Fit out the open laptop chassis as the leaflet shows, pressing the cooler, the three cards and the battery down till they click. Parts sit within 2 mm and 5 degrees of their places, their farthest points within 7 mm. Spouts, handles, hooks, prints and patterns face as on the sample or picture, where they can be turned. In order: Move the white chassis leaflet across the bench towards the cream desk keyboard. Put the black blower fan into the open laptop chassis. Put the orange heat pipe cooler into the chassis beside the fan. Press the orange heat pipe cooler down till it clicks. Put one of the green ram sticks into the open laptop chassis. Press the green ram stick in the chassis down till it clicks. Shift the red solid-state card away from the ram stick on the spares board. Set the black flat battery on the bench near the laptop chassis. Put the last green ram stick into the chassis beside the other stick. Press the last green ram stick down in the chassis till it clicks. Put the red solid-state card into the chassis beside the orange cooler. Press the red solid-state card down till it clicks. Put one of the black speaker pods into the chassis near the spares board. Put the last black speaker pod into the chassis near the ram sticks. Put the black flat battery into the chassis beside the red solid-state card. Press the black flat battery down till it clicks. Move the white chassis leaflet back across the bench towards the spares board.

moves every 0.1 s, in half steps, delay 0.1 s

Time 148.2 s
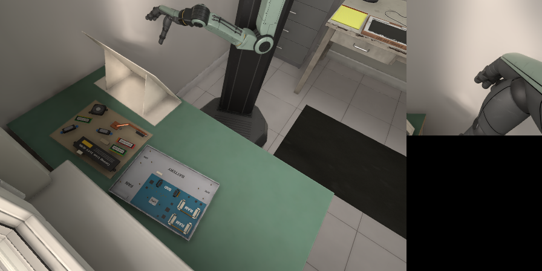C555 R454660509439579501453462580115t519487648i527625649m505626650r484626645e584663502

hold
R499500496499496499500t500503501i500496501m500496500r500496500
R498502490497492497500t500507501i500493501m500493500r500493500
R497502477496482493500t500510501i500491500m500490500r500490500
R495502459493470487500t500511500i500491500m500490500r500490500
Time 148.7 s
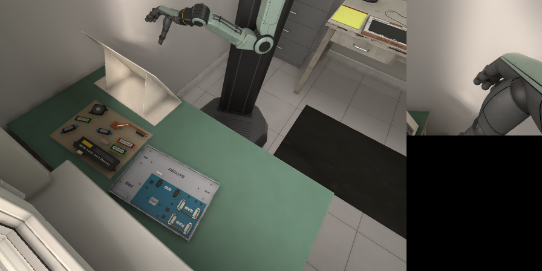C555 R454661506441581495446465577104t520495649i527617650m505618650r484619645e584663502

R492502445490460482500t500510500i500491500m500489500r500490500
R489502434490454479500t500510500i500490500m500489500r500490500
R488502427490448476500t500510500i500489500m500489500r500489500
R486504420491446475500t500511500i500489500m500490500r500489500
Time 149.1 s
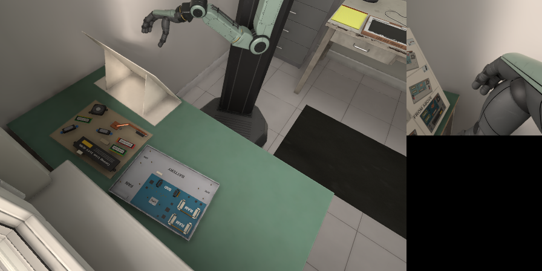C555 R453662490461588472419481555077t520508649i527604650m505604650r484605645e576663501

R488504427493450476500t500510500i500490500m500490500r500489500
R491502441496458479500t500510500i500490500m500490500r500490500
R494502458496470484500t500509500i500490500m500489500r500490500
R497502475497482492500t500509500i500495500m500495500r500495500
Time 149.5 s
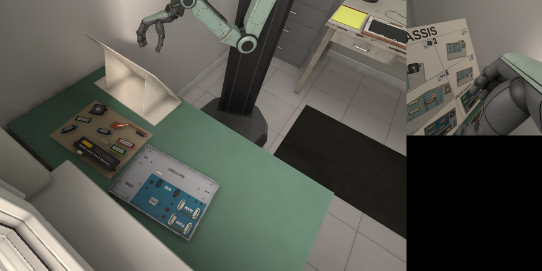C555 R452663476485590460404496527051t520520649i527591650m505591650r484591645e562661500

R500502489499492496500t500502500i500495500m500495500r500495500
Rt500503500
Rm500499500
R500500500t500508498i500495499m500498499
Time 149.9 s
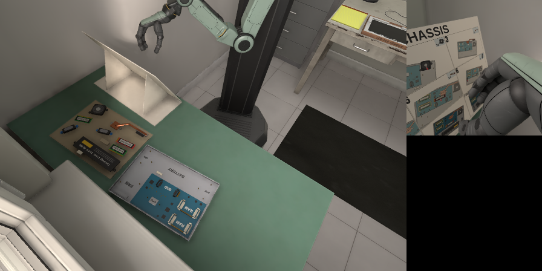C555 R452663475489590459403498523042t520525649i527586650m505586650r484586645e560661500

Rt500502500i500500499m500499500
Ri500501500 B497500498
B487500491
Rt500499500 B474500480
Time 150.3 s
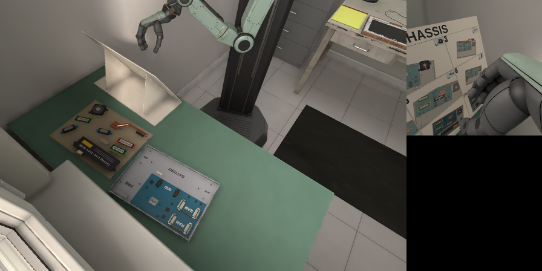C555 R452663477488591460403498524039t519527649i527586650m505585650r484586645e561661502

B462501471
B455502465
R500498506 B453502465
B457501470
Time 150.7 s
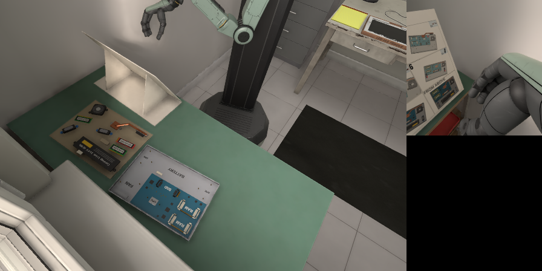C555 R453663511484590460406498534040t519527649i527586650m505585650r484586645e564661523

B466501476
B479500484
R499502494 B494500494
B508500497
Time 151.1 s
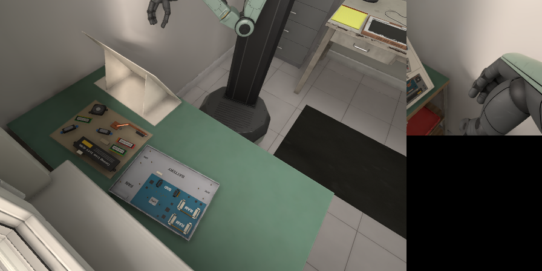C555 R455663528482590461408498539040t519527649i527586650m505585650r484586645e566661534

B519500493
B529500488
B539500484
B546499481
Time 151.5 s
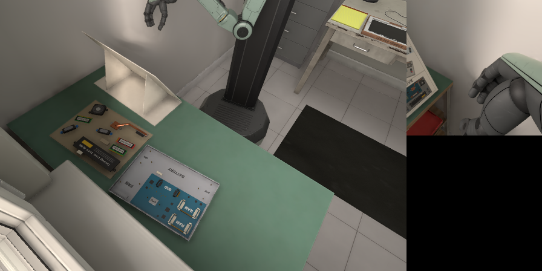C555 R450663520481590462409498542040t519527649i527586650m505585650r484586645e561661523

B551499478
B555499479
R500500500 B556499479
B554499478
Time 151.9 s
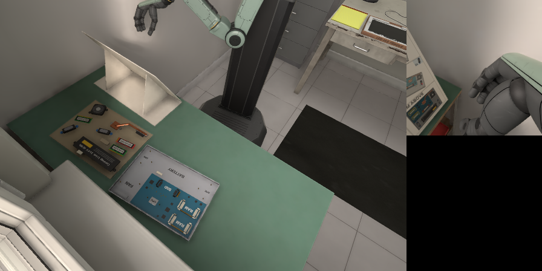C555 R440663508479590463412498547040t519527649i527586650m505585650r484586645e553661508

B549499480
B543499483
B535499486
B526500490
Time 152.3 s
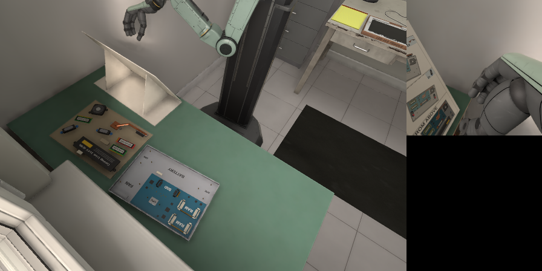C555 R428663498476591465415498553040t519527649i527586650m505585650r484586645e540661488

B515500496
hold
hold
B500500500
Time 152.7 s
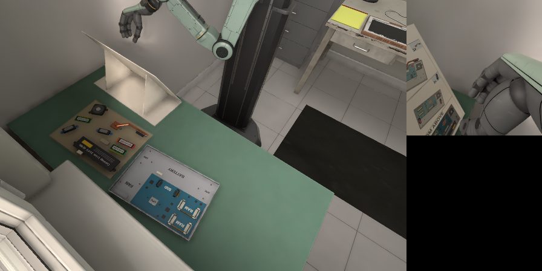C555 R427663496476591465415498553040t519527649i527586650m505585650r484586645e538661485

hold
Re504494500
R499502497e508488497
Re511484496
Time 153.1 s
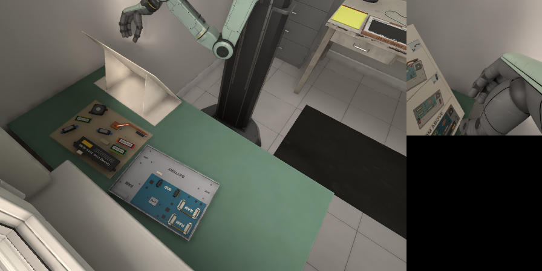C555 R426663495476591465415498553040t519527649i527586650m505585650r484586645e538661484

Re512480497
Re515476496
Re518472495
R500502500e518468495
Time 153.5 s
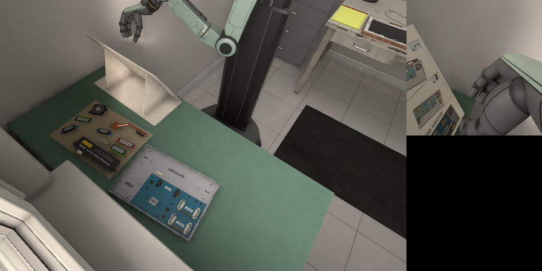C555 R426663495476590465415499553040t519527649i527586650m505585650r484586645e541654483

Re518466495
Re518464495
Re518462495
Re518462495
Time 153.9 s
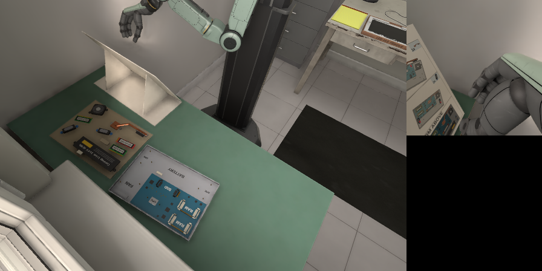C555 R427663496476590465415498553040t519527649i527586650m505585650r484586645e545646482

Re515462496
Re515462496
Re513462495
Re512462497
